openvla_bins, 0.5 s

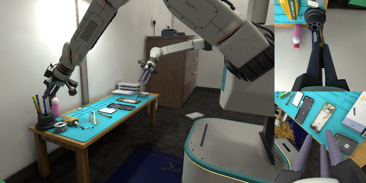R 39 -75 1267, -45 88 -18, -77 -28 57, 45. L -395 18 765, -63 67 39, -21 34 -92, 14. Camera 652, 1 -97 -24

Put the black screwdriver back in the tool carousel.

128 128 128 128 128 128 99 109 149 137 128 128 128 0
